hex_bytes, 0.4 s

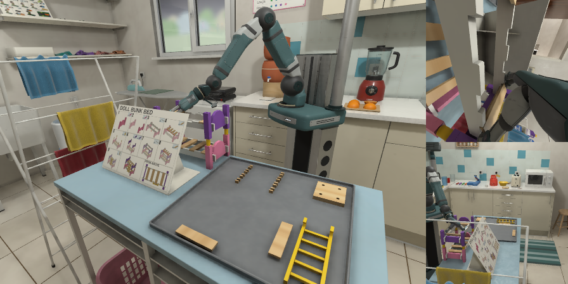R -191 265 1040, -68 61 41, -50 2 -87, 96, tips 10 -16 118, 23 123 114, 4 114 121. Base. Camera 462, -2 37 93, 100 4 0

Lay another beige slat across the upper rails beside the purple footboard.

8208098038108257EF0008008008008117FD80D7F37FF7FF800800800
